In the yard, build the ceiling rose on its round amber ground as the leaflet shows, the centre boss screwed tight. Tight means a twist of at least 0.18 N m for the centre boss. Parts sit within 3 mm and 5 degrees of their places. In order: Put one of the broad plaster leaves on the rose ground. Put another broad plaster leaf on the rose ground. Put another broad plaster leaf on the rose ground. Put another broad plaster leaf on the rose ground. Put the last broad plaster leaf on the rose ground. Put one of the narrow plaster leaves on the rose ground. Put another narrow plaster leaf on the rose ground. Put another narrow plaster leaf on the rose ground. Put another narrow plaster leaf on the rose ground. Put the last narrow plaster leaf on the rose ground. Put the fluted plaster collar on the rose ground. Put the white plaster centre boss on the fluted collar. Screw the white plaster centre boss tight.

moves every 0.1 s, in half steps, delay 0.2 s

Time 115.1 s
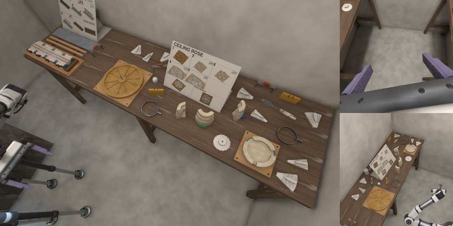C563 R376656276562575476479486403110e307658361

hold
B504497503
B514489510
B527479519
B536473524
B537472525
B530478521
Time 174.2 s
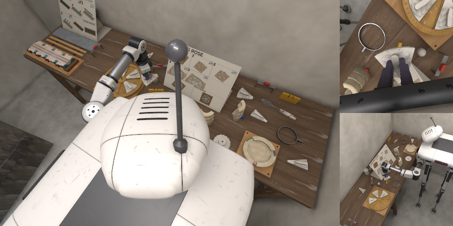C563 R448696411500600500452500588015e419648326

R396520512502470501500
R396526512502470501500
R398530513500470503500
R402538511500472500500
R404544511500474500500
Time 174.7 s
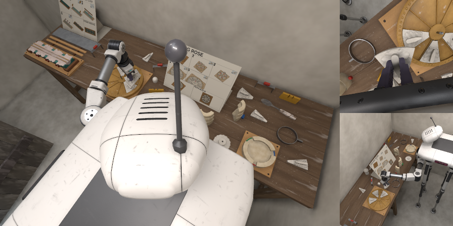C563 R424702413500600500432500573015e418652324

R406550512502474501500
R410554513500476503500
R414562511500478503500
R423566510502480501500
R445562508502486501500
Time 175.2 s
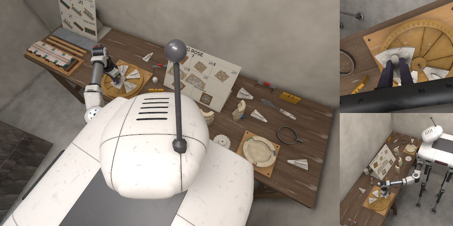C563 R400714416500600499417501556015e418659329

R468552505502492501500
R488532503
hold
R502500501
hold
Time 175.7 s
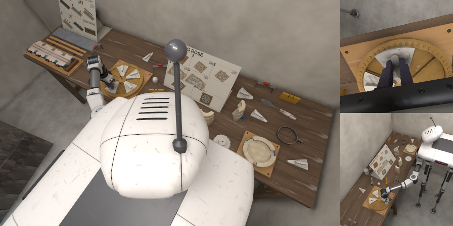C563 R389727417500600500412500548015e419665332

hold
R502502504
R502504507
R504504508497502500500
R504504508
R504506508500502500500
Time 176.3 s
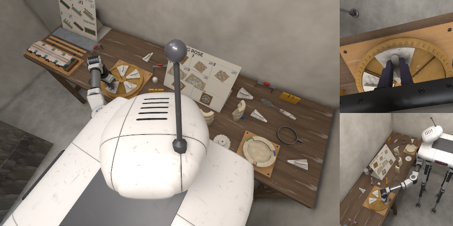C563 R389727418500600500412500548015e420666334

R503508505
R502508501
R500510500
R500512500
R500512500
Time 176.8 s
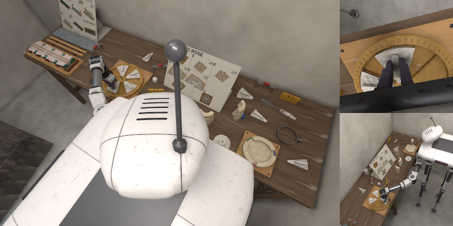C563 R390729419500600499413500549015e420667335

R500510500
R500512500
R502510501
hold
hold
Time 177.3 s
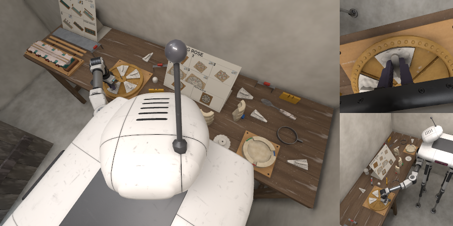C563 R390732419500600499413500549015e420668335

R502502501498500499517
hold
hold
hold
hold
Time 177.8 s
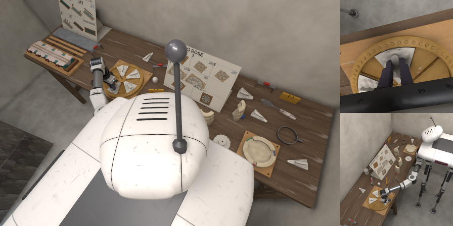C563 R390732419500600499413501549025e420668335

hold
R498486499
R500462500
R504438498500502500500
R513424493499506502500
